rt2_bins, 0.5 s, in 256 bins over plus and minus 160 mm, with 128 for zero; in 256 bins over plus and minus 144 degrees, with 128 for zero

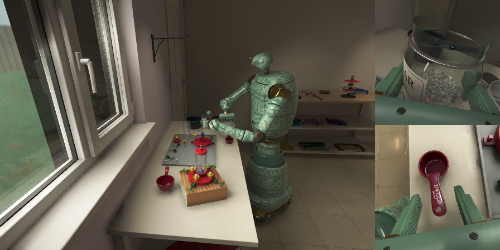R 386 91 882, 3 57 -82, 100 -6 0, 50. L 546 57 941, 17 -96 -21, -99 -17 -1, 78. Base. Camera 754 1588 1525, -4 -93 -37, -100 5 -4

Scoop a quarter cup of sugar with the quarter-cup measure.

0 128 130 116 128 128 128 255 128 128 128 128 128 128 98 128 128 128
